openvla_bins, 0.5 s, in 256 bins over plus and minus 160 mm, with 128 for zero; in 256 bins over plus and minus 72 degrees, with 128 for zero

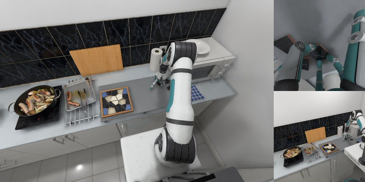R 216 -78 1064, 0 59 81, -37 -75 54, 44, tips 0 -29 147, 113 -37 129, 18 25 147, -18 25 147, -113 -37 129. Base. Camera 898, 0 -59 -81

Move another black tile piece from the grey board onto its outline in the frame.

128 128 128 128 128 129 43 128 134 125 124 130 131 126 125 126 130 125 126 132 130 132 128 128 128
